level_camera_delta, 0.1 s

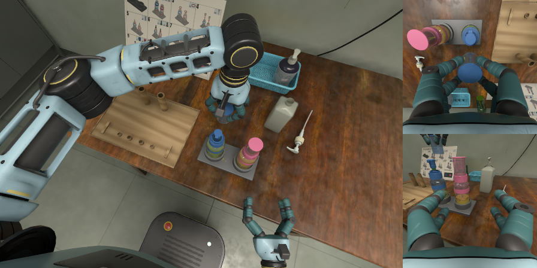R 183 580 52, 3 7 100, 100 0 -3, 82, tips 19 -49 131, 19 49 131, -19 49 131, -19 -49 131. L 69 464 281, 0 100 0, -93 0 37, 19, tips 19 18 130, 19 -18 130, -19 -17 130, -19 18 130. Base. Camera 711, 1 91 41, 100 -1 0

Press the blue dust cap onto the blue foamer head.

R500500500500500500501t500499500i500501501m500501500r500500500 L498501501500500500485t499488496i501521490m501520491r501479491 B500500500
